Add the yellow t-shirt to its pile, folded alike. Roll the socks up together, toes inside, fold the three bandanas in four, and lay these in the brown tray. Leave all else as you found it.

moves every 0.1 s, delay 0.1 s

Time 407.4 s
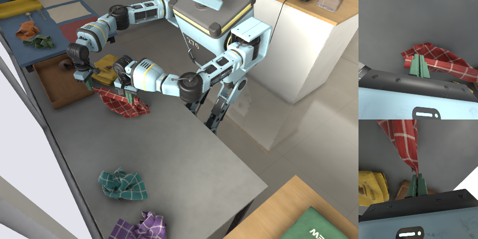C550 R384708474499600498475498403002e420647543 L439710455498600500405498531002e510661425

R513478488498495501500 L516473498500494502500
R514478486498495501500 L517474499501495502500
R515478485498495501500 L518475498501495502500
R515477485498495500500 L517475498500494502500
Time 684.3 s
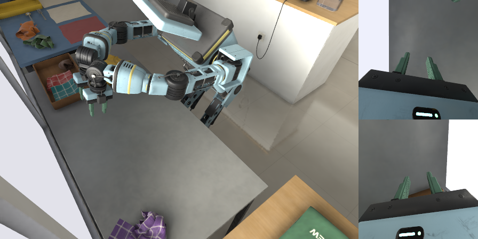C550 R389701447479596484424473441044e418662531 L409699422478596484576527559044e494663431

B500541499
B500541499
B500541500
B500540500
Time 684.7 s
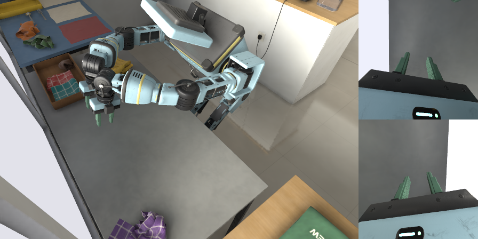C550 R400701433479596484424473441044e429662517 L419699409478596484577527558044e505663417

B500540500
B500540500
B500540500
B500540499
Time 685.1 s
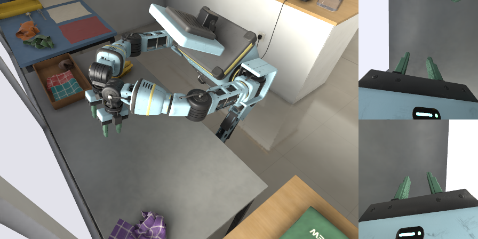C550 R411701419479596484424473441044e439662503 L430699395478596484577527558044e516663403

B500539499
B500538500
B500537500
B500537500
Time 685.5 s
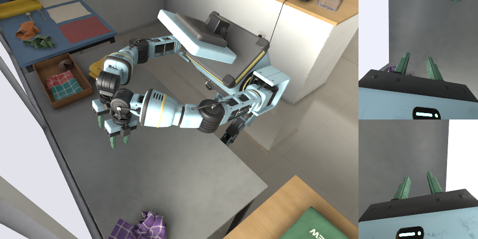C550 R421701406478596484424473441044e450662490 L440699381478596484577527558044e526663389

B500536499
B500535499
B500534500
B500533500
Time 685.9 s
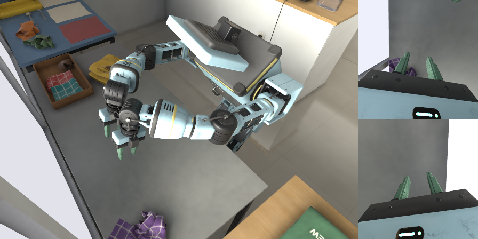C550 R430701394478596484424473441044e459662478 L449699369478596484577527558044e535663377

B501532500
B501531500
B500529500
B500528500
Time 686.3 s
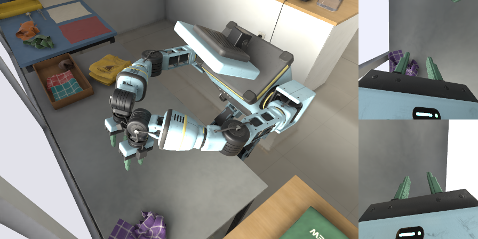C550 R438701383478596484424473441044e467662466 L457699358478596484577527558044e543663365

B500527499
B500525499
B500524500
B500522500
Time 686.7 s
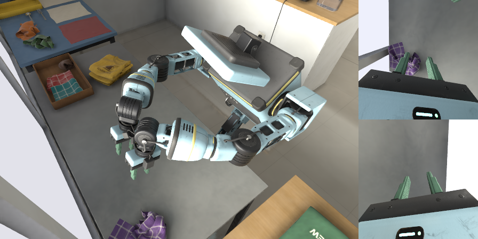C550 R445701374478596484424473441044e474662457 L464699349478596484577527558044e550663356

B500521500
B500519500
B500518500
B500516500
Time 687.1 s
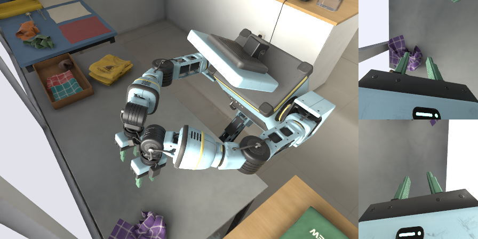C550 R450701367478596484424473441044e480662450 L469699342478596484577527558044e556663349

B500514500
B500512500
B500511500
B500509500
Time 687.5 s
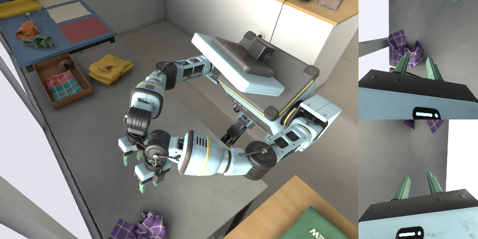C550 R454701362478596484424473441044e484662445 L473699337478596484577527558044e560663343

B500507500
B500505500
B500504500
hold
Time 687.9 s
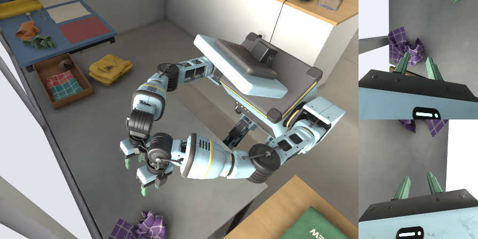C550 R456701360478596484424473441044e486662442 L474699335478596484577527558044e562663341

hold
hold
R500500501500501500494 L499500498500500500493
R501501501500502499500 L499501493499500501500
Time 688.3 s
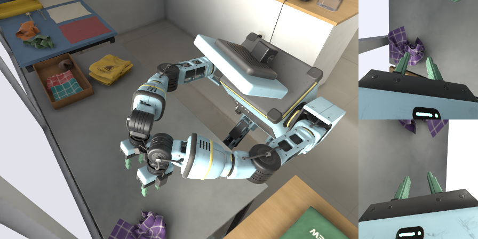C550 R456701360478596484423473442043e486662442 L475699335478596484577527558043e562663340

R503502501500505498500 L499503487498500502493
R504502501500507498500 L498504482498500504500
R506503501500509497500 L497506476497500505493
R508504502499511496500 L496508472496500505500
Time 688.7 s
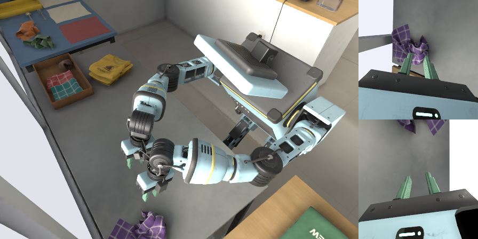C550 R457701360480597486418475448038e486662442 L474700328474595481576532557024e563664339

R509504502499512496500 L495510471495500505497
R510504503500512496500 L494511472495500506500
R511505502500512495500 L494513473495501506500
R511505501500512495500 L494514473496500506493
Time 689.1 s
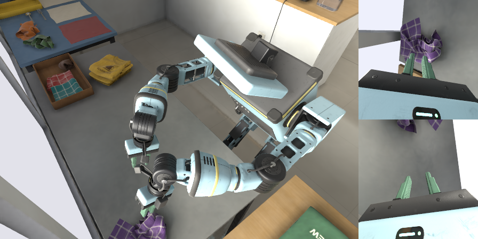C550 R461703361484598488409481464038e486663442 L472705316467591475573542554020e566667335

R512505501500513496500 L492515475496500506500
R513505501500514496500 L491516475496500505495
R514505501501514496500 L490518474496500505500
R516505500501514495500 L490521476496500505497
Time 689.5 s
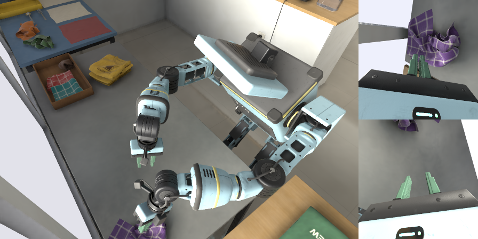C550 R466705362488599492402487483038e486665441 L469711305460586470569550552006e567672333

R517506500501514495500e502501496 L491523479497500505500
R516506500501514496500e502499497 L493524484497500505500
R515505500501515496500 L496524491497500504500
R514505500501516496500 L498524496
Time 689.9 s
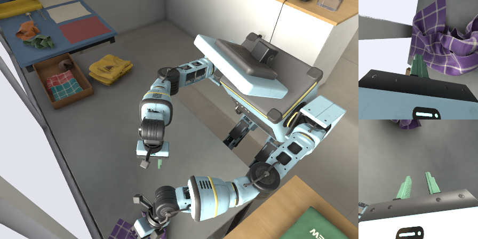C550 R474708362493600495400494504038e487665440 L465722297454582466566557549000e565679334

R514505501501516497500 L499525499
R513505502502515497500 L500525500e500509501
R510504501501513497500 L500522500
R508503500501511498500 L500517500
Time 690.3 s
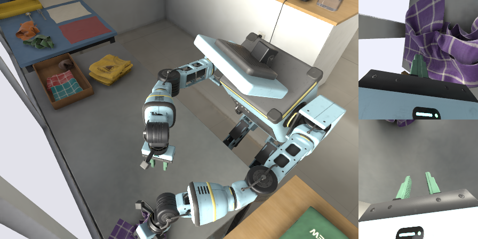C550 R479710362498600499404498527038e487667439 L465732296453581465565559548000e566684334

R506502501501508498500 L500513501
R504501501500504499500 L500508500
R501500500500502500500 L500503500
hold
